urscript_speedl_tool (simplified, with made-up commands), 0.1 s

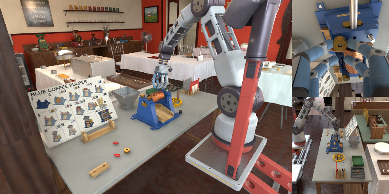R 71 369 1060, -20 97 -17, 62 -1 -78, 22, tips 19 -19 147, 18 19 147, -18 14 145, -18 -12 145. Base. Camera 550, -1 38 92, 100 3 0

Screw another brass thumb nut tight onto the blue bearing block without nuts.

speedl(in_tool([-0.003, -0.006, -0.002, 0.02, 0.01, 0.08]), a=5)
rq_move(241)
set_thumb([0.002, 0.029, 0.000])
set_index([0.000, -0.049, -0.009])
set_middle([0.000, -0.044, -0.009])
set_ring([0.000, 0.044, -0.009])
set_base([0.000, 0.000, 0.00])
